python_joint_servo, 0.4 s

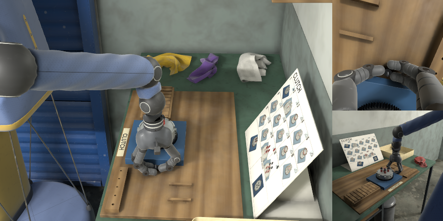R joints 117 40 -127 116 -65 10 -38, 691 -235 814, 0 0 -100, -94 -34 -1, 8, tips 0 -18 158, 15 8 159, -15 17 160. Torso joints 554. Base. Camera 1049 -1318 1805, -23 80 -56, 96 26 -3
arm.servo_j([2.045, 0.693, -2.211, 2.021, -1.126, 0.179, -0.661])
arm.gripper.move(0.008)
arm.move_thumb(0.000, -0.018, 0.158)
arm.move_index(0.015, 0.008, 0.159)
arm.move_middle(-0.015, 0.017, 0.160)
torso.move(0.554)
base.move(0.000, 0.000, 0.000)

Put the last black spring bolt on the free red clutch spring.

arm.servo_j([2.056, 0.695, -2.205, 2.024, -1.136, 0.190, -0.661])
arm.gripper.move(0.005)
arm.move_thumb(0.000, -0.016, 0.157)
arm.move_middle(-0.015, 0.014, 0.159)
